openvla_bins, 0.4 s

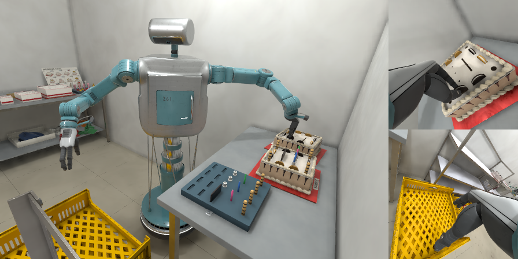R -532 133 840, -5 92 38, 19 38 -90, 96, tips 15 -12 123, 21 106 124, 4 106 125. L 559 30 1103, -5 92 38, -66 26 -70, 0, tips 15 -36 124, 16 -55 125, 7 -45 63. Base. Camera 506, 5 -92 -38

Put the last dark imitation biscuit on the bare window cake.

128 128 128 128 128 128 255 128 128 128 128 128 128 128 128 128 128 133 131 128 128 128 1 129 127 128 128 128 128 128 128 128 128 128 128
